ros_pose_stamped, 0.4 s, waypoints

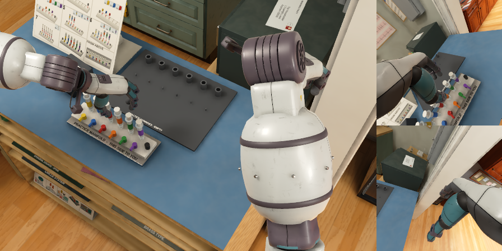R 792 -155 492, 0 0 -100, 100 0 0, 119, tips 21 -14 152, 30 130 154, 6 130 155. L 611 296 181, 6 6 -100, -97 22 -4, 54, tips 21 -21 153, 34 -96 155, 9 -96 154. Base. Camera 285 -440 1189, 36 44 -82, 76 -65 -2
right_pose: {position: {x: 0.7924, y: -0.1552, z: 0.4923}, orientation: {x: 0.707, y: 0.707, z: 0.001, w: 0.001}}
right_gripper: {position: 0.1190}
right_thumb: {thumb_x: 0.0213, thumb_y: -0.0136, thumb_z: 0.1519}
right_index: {index_x: 0.0300, index_y: 0.1296, index_z: 0.1536}
right_middle: {middle_x: 0.0057, middle_y: 0.1303, middle_z: 0.1545}
left_pose: {position: {x: 0.6108, y: 0.2956, z: 0.1809}, orientation: {x: -0.625, y: 0.780, z: 0.006, w: 0.043}}
left_gripper: {position: 0.0541}
left_thumb: {thumb_x: 0.0208, thumb_y: -0.0212, thumb_z: 0.1533}
left_index: {index_x: 0.0339, index_y: -0.0955, index_z: 0.1549}
left_middle: {middle_x: 0.0088, middle_y: -0.0959, middle_z: 0.1542}
base: {forward: 0.0000, left: 0.0000, turn_left: 0.000}

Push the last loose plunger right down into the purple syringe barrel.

right_pose: {position: {x: 0.7919, y: -0.1549, z: 0.4920}, orientation: {x: 0.707, y: 0.707, z: 0.000, w: 0.002}}
right_thumb: {thumb_x: 0.0212, thumb_y: -0.0135, thumb_z: 0.1519}
right_index: {index_x: 0.0300, index_y: 0.1295, index_z: 0.1536}
right_middle: {middle_x: 0.0057, middle_y: 0.1302, middle_z: 0.1545}
left_pose: {position: {x: 0.5546, y: 0.3803, z: 0.2053}, orientation: {x: -0.625, y: 0.781, z: 0.004, w: 0.019}}
left_gripper: {position: 0.0555}
left_thumb: {thumb_x: 0.0209, thumb_y: -0.0204, thumb_z: 0.1533}
left_index: {index_x: 0.0339, index_y: -0.0963, index_z: 0.1549}
left_middle: {middle_x: 0.0088, middle_y: -0.0965, middle_z: 0.1542}
base: {forward: 0.0001, left: 0.0001, turn_left: 0.000}
